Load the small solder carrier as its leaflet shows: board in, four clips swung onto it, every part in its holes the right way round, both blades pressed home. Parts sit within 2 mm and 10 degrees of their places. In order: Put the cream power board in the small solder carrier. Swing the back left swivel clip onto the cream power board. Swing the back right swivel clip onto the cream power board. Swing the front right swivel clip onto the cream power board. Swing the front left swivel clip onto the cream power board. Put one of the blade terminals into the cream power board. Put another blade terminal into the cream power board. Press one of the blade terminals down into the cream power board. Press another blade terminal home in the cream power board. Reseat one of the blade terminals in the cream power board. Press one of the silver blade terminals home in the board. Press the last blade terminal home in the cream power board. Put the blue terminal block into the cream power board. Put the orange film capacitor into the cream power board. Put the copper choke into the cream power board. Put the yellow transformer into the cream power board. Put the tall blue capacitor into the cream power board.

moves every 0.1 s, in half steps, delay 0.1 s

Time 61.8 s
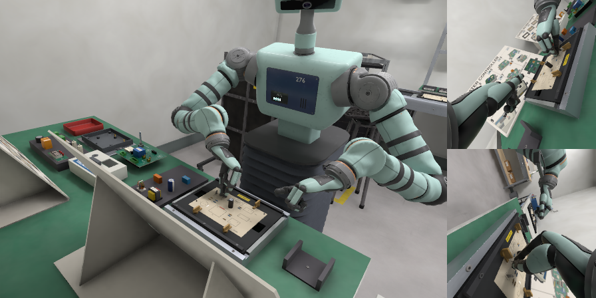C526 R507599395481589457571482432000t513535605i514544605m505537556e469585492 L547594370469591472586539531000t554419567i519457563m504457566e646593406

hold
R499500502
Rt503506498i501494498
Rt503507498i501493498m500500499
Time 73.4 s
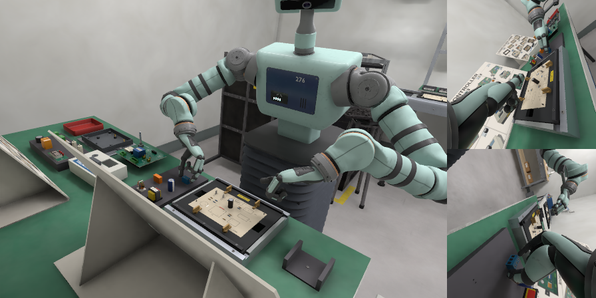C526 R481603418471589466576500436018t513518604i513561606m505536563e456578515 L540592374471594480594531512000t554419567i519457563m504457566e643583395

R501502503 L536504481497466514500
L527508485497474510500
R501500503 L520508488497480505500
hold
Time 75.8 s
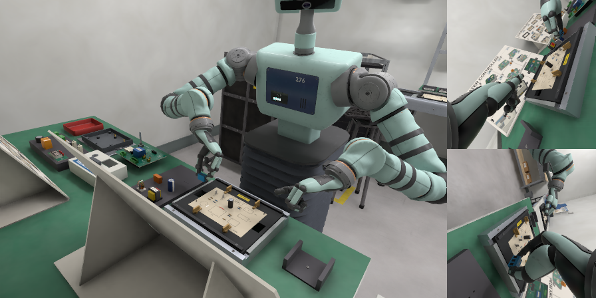C526 R498593405471589466576500435010t513523605i513554605m506537557e460576495 L547594369469591472586539532000t554419567i519457563m504457566e647590404

R580490439
R580494439
R575500444
R567504450
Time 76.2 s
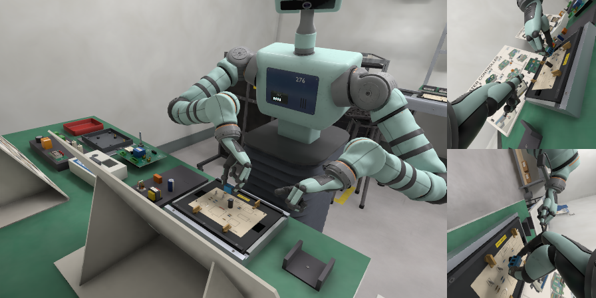C526 R515593390471590466576501435010t513523605i513554605m506537556e471574477 L547594369469591472586539532000t554419567i519457563m504457566e647590404

R550510464
R531516478
R515514490e522514494
R505504498498498499500
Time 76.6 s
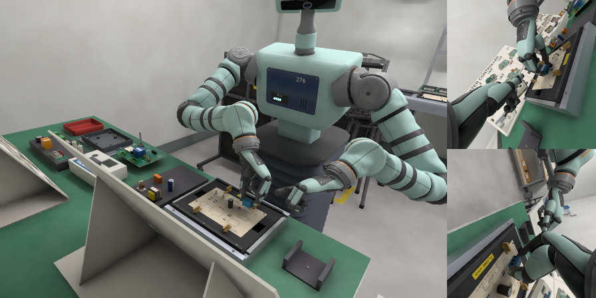C526 R523596384471589466576500435010t513523605i513554605m506537556e479575471 L547594369469591472586539532000t554419567i519457563m504457566e647590404

hold
hold
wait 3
R498496503
hold
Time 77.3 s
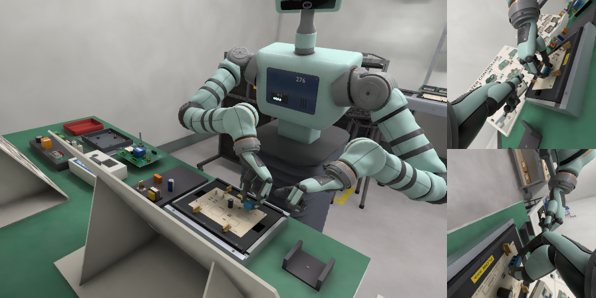C526 R523596384471589465577500436010t513523605i513554605m506537556e479575472 L547594369469591472586539532000t554419567i519457563m504457566e647590404

hold
hold
R501500503501504503500
R503502502502506505500
R503502502503504504500
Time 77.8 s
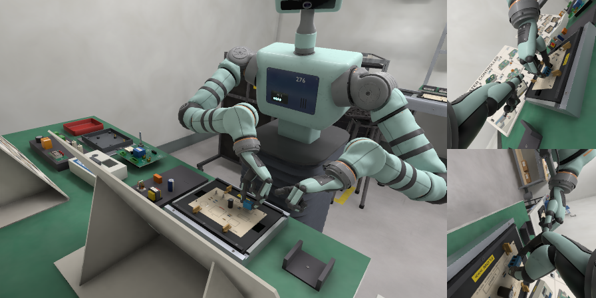C526 R523597384469589466576501435010t513523605i513554605m506537556e480575471 L547594369469591472586539532000t554419567i519457563m504457566e647590404

R501502503
R501502503
hold
R498500503
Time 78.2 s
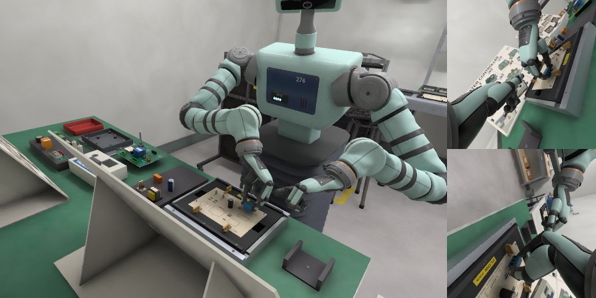C526 R523598384468589468575503434010t513523605i513554605m506537556e480575471 L547594369469591472586539532000t554419567i519457563m504457566e647590404

R498502503
hold
R501498503
hold
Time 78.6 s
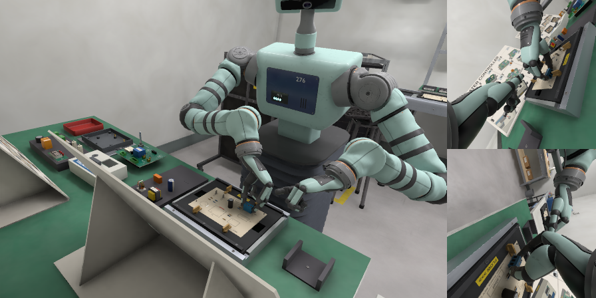C526 R523599384468589468575503434010t513523605i513554605m506537556e480576471 L547594369469591472586539532000t554419567i519457563m504457566e647590404

hold
Rt501504499i500496499
R499498502t500501500i500499500
Rt500499500i500501500
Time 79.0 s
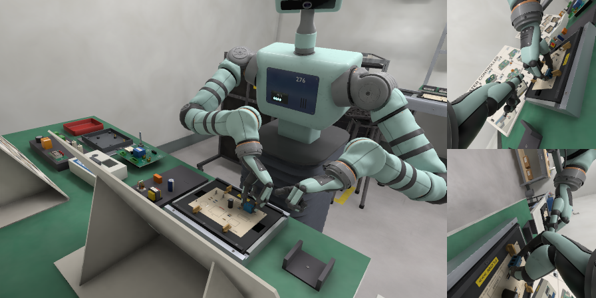C526 R523599384468589468575503434010t513522605i513554605m506537556e480576471 L547594369469591472586539532000t554419567i519457563m504457566e647590404

R501496503t500499500i500501500
R501494503t500498500i500502500
R498490503t500497500i500503500
R494480506t500495500i500506500m500500501
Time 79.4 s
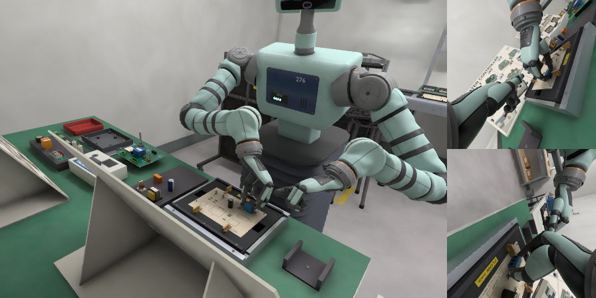C526 R523598384468589468575503434014t513520605i513557605m506537556e480576471 L547594369469591472586539532000t554419567i519457563m504457566e647590404

R488470509t500493500i500508500m500500504
R469470519t500495500m500500505
R447476530m500500504
R430482539498500499500m500500503
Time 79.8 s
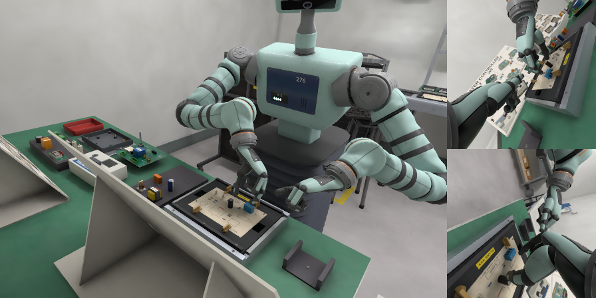C526 R516593388468589467575503434023t513514605i513564605m506537560e474573474 L547594369469591472586539532000t554419567i519457563m504457566e647590404

R423486544498498499500
R417490545
R415494546
R417496545500500500500e461502561
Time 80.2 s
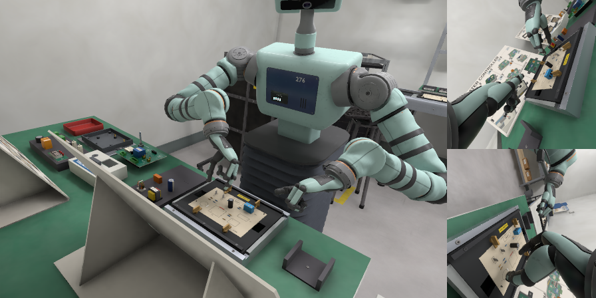C526 R498591397469589466576502435024t513514605i513565605m506536562e462573488 L547594370469591472586539532000t554419567i519457563m504457566e647590404

R417496545e467502562
R415500544500500500500
R415502544
R417506545500498500500
